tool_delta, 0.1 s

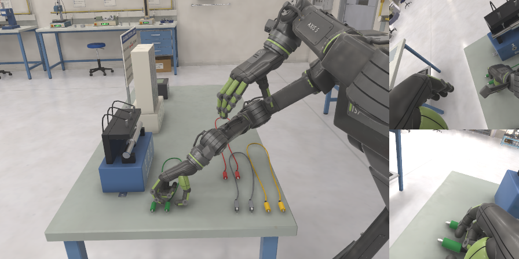R -90 560 711, -15 89 -44, -99 -16 3, 15, tips 17 26 106, 17 68 108, 6 43 74, -10 40 66, -21 39 60. L 112 258 678, 0 100 0, 98 0 20, 96, tips 15 12 123, 21 -106 124, 4 -106 125, -13 -107 122, -28 -104 102. Base. Camera 1446, -1 41 91, 100 3 0

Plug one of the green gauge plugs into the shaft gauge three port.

R500500500500500500495t500505500i500495500m500500500r500500500l500500500 L500500500 B500500500
